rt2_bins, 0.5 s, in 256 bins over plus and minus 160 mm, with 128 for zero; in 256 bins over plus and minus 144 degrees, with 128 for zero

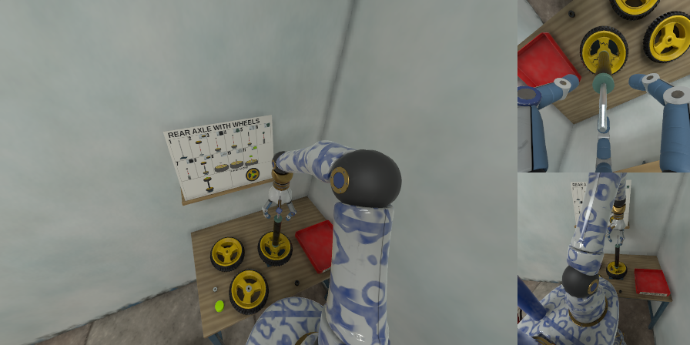R 510 72 969, -1 -1 -100, 62 79 -1, 72, tips 0 -44 146, 38 22 146, -38 22 147. Base. Camera 26 151 1573, 78 0 -63, 0 -100 0

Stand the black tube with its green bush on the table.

0 128 127 108 128 128 128 163 128 138 128 120 123 128 136 123 128 128 128 128
